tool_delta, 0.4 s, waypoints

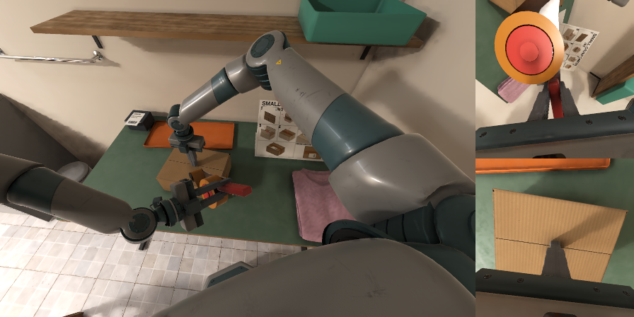R -196 637 468, 0 100 0, 98 0 -22, 0. L -29 490 271, 76 31 58, -21 -72 66, 22. Base. Head -22 52. Camera 1564, 0 79 61, 100 0 0

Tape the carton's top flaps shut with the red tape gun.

R500500502500500500500 L443477589467507476478 B500500500
